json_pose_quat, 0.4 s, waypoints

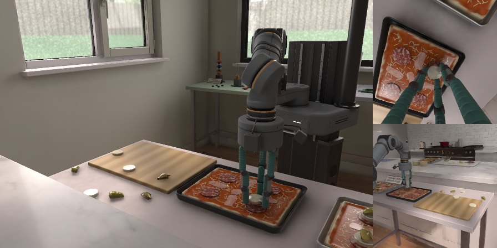R 596 310 47, -1 0 -100, 6 100 0, 39. Base. Camera 1102 749 421, -54 -79 -28, -82 57 -2
{"arm": {"position": [0.596, 0.310, 0.047], "rotation": [0.003, -0.031, -1.000, 0.002], "gripper": 0.039}, "base": [0.000, 0.000, 0.000]}

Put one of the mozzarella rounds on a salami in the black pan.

{"arm": {"position": [0.596, 0.310, 0.037], "gripper": 0.052}}
